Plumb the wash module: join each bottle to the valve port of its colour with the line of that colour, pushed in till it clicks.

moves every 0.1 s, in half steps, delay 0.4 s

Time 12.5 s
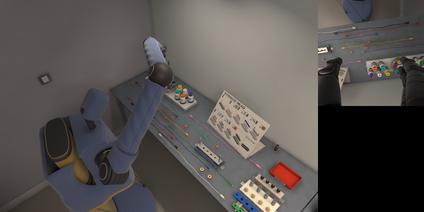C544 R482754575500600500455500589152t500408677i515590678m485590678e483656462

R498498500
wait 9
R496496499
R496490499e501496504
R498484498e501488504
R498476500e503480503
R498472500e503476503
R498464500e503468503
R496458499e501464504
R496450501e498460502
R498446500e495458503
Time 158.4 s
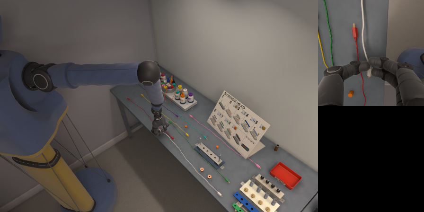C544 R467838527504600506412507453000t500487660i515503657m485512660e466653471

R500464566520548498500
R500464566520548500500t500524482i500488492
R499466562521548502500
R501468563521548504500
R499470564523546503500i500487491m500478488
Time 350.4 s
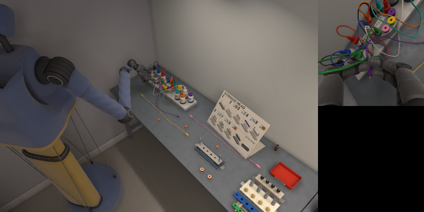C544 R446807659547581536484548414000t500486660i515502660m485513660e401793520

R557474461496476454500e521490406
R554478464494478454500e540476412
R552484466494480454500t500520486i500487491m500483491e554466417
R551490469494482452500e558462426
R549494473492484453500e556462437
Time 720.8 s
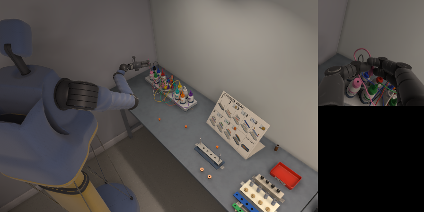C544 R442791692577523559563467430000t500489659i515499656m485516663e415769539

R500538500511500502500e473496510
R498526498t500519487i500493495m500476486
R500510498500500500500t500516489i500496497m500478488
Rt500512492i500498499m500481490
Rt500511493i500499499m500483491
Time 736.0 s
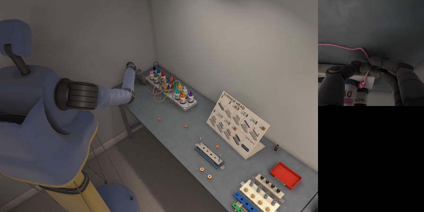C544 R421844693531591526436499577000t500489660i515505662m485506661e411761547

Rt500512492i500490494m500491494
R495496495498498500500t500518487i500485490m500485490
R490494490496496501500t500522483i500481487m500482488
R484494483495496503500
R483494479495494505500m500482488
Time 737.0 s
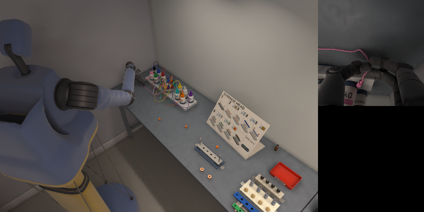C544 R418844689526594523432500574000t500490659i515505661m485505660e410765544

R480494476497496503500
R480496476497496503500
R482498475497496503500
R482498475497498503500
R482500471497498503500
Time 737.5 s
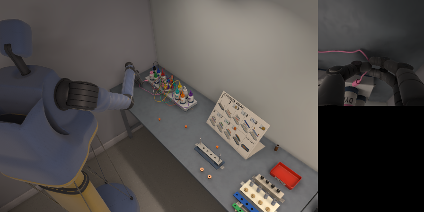C544 R412843683520596520429500570000t500490659i515505661m485505660e409770539

R482500473
R482498473498498500500
R482500471498498500500
R482502473
R484502473
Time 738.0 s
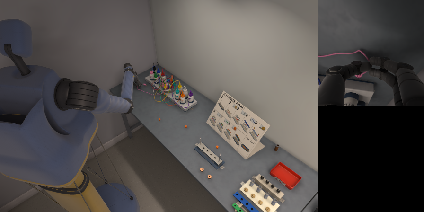C544 R408843675517597519427500568000t500490659i515505661m485505660e407775533

R484502473498500502500
R486502474
R486504474500500500500
R487504478
R491500486
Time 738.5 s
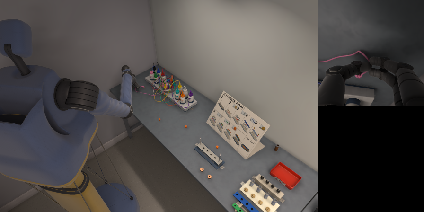C544 R404844668516597518426500568000t500490659i515505661m485505660e406780527

hold
hold
hold
hold
hold
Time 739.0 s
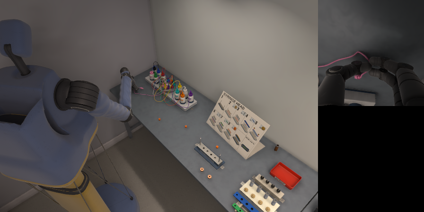C544 R401845664516597518426500567000t500490659i515505661m485505660e406783523

Rt500519485i500484489m500485490
Rt500506492i500497494m500498495
Rt500491498i500512498m500512499
Rt500486500i500517500m500518500
Rt500484502i500518502m500519502
Rt500492501i500509501m500510501
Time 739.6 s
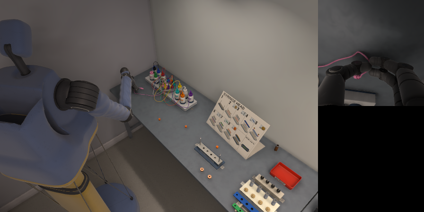C544 R401845664516597518426500568000t500490659i515505661m485505660e406783523

Rm500503501
hold
Rm500499500
Rm500499500
hold
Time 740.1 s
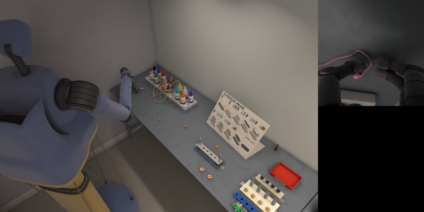C544 R401845664516597518426500568025t500475658i515523660m485523660e406783523

hold
hold
R498494498
R500490498
R500484498500502500500
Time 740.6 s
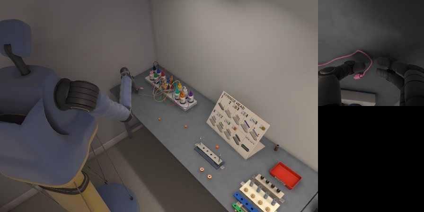C544 R401845664516597518426500568025t500475658i515523660m485523660e406783523

R502478500498508502500
R507472503499520506500
R511474506498528511500t500502500i500499500m500499500
R513478505498532511500t500507497i500494498m500494498
R516482507498534511500t500502499i500498499m500498499
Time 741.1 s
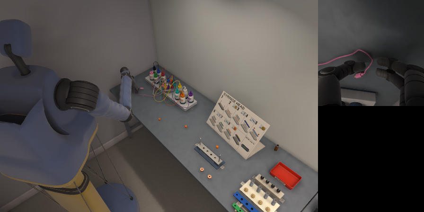C544 R402843664516597517428499569025t500475658i515523660m485523660e405783524

R516484507498534509500t500507497i500494497m500493497
R516486507496534509500t500500501i500499500m500499500
R515492505496536509500t500504499i500496499m500496499
R515492505496536509500t500497502i500502502m500503502
R515494505495534507500t500497502
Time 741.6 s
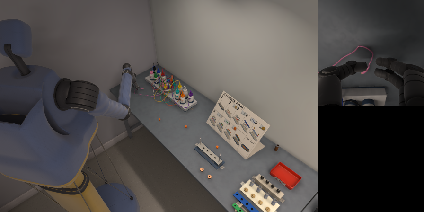C544 R406838666510599512452495588016t500480656i515519658m485518658e401780528

R515494505495534507500i500503502
R513498505495534507500
R511498506495530505500
R511500504495526503500
R509500502497518503500
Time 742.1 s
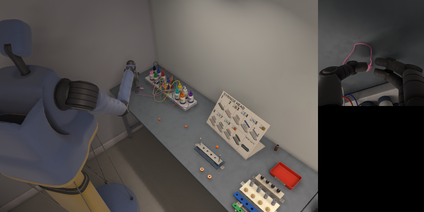C544 R410837667504600505481496598017t500480658i515519659m485519660e399776534

R504500501498512502500
R502502498
hold
hold
hold
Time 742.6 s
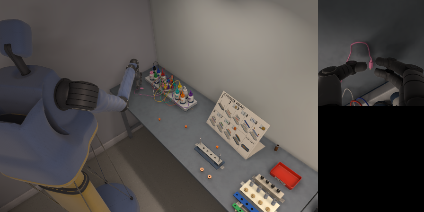C544 R414838669500600500506500600018t500479658i515520660m485519660e398771539

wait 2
R496512501500502500500
R496528501
R496534501
R498532500500500498500
R498522498
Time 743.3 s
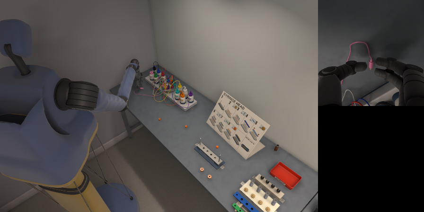C544 R414839669500600500506500600018t500479658i515520660m485519660e398771539

R498512498
R498504498
hold
hold
Rt500505500i500496500m500496500
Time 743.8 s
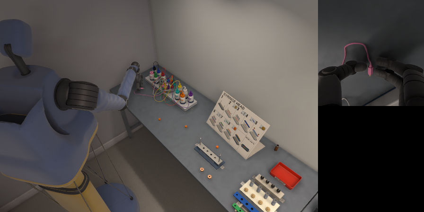C544 R414847669500600499507501600018t500479658i515520660m485519660e398770540

Rt500506500i500495500m500495500
Ri500495500
Rt500504500i500495500m500495500
Ri500495500m500495500
Rt500498500i500495500m500501500
Ri500495500m500501500
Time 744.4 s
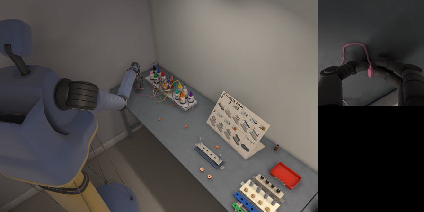C544 R414848669500600500507500600010t500484658i515516660m485516660e398770540

Rt500501499i500500499m500499499
Rt500508496i500496497m500493497
Rt500515492i500491494m500487494
Rt500520487i500486491m500482490
Rt500520486i500487493m500481490
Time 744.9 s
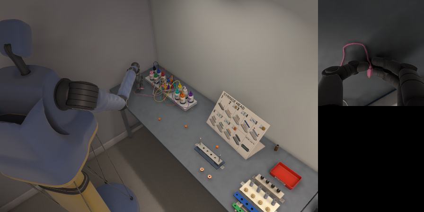C544 R414848669500600500507500600006t500483659i515509660m485515660e398770540

Rt500521485i500488493
Rm500481491
Ri500488493
Rt500519487i500490494m500483492
Rt500516490i500492496m500485494
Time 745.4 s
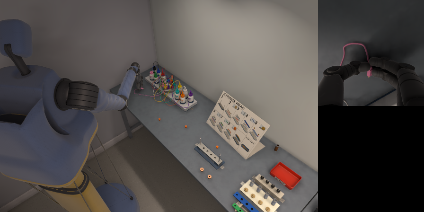C544 R414848669500600500507500600000t500487658i515504657m485512659e398770540

Rt500513492i500494497m500488495
Rt500511493i500496498m500489496
hold
hold
R500480498502502500500
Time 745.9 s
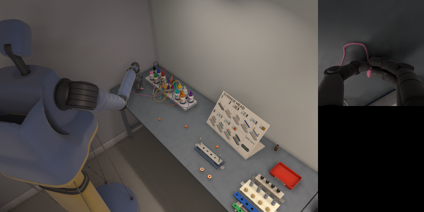C544 R414848669500600500507500600000t500487659i515504658m485512660e398770541

R502458500503506497500
R507436505507518492500
R510422508510532488500
R514418509515540486500t500513492i500495497m500488495
R517424513517542486500t500515490i500493496m500486494
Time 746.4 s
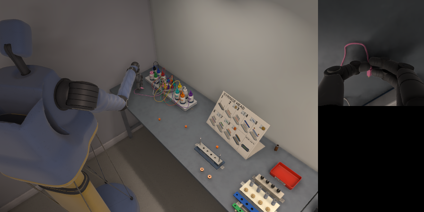C544 R414842670502600502511498599000t500487660i515504658m485512660e398771539

R517434513519544486500t500517488i500491494m500485492
R516436515521544485500t500519486i500489493m500483491
R517444513524544487500t500521485i500488492m500481490
R517446513526542488500t500523483i500486491m500480489
R517450511527542490500
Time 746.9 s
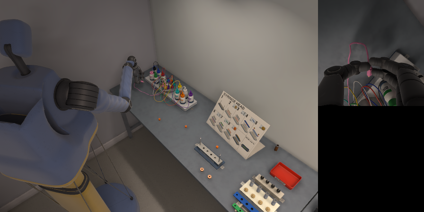C544 R419824673516598513542482589000t500487660i515504658m485512660e406773537

R517448513529542492500m500479489e526480515
R517452513529540492500
R517456513531538493500
R517458513533538493500
R517458513534538495500
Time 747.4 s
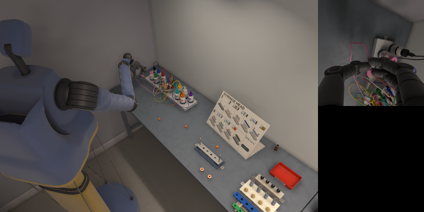C544 R424810677533591526570458558000t500488660i515504658m485512660e417770537

R519462512536536496500
R515464513536534496500
R515466513538534498500
R517468513540532497500
R515476511541530499500
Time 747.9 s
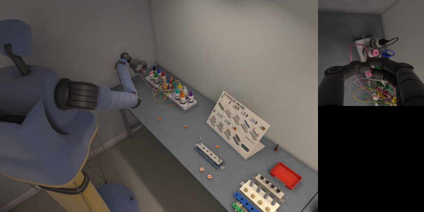C544 R431799682550577539581443510000t500488660i515504658m485511660e423765540

R515476513541530499500
R517480511543528501500e471512496
R515482513545526500500e474514491
R517490513545522500500e473518489
R517496513546522502500e471518490
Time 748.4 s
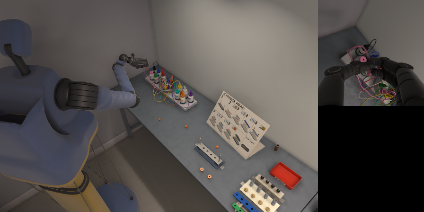C544 R436792686562563548578447469000t500488660i515504658m485511660e418766541

R517504513547520502500e473518487
R515512513547516502500e475514489
R515532511544514503500e477514489
R512546508537510502500e476510493
R507554505527506502500e477506497
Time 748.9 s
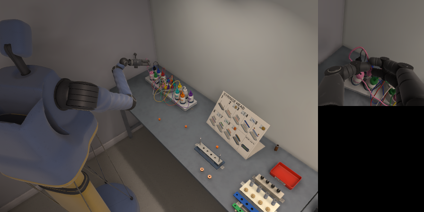C544 R442790690572543555568470434000t500488660i515504658m485511660e412770539

R503552503515502501500e480502500
R500542500506500501500e484502503
R498528498502500500500t500522483i500487491m500480489e491500504
R497510497t500519486i500490493m500483491e495496505
R497500497t500516489i500492495m500485493
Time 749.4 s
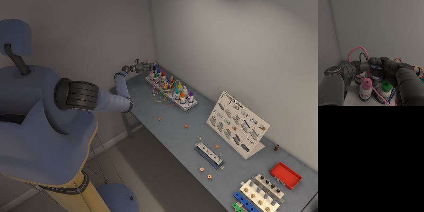C544 R445801693576528558562493422000t500488660i515504658m485511660e406773536

Rt500512492i500495497m500488495
hold
hold
hold
R500498500
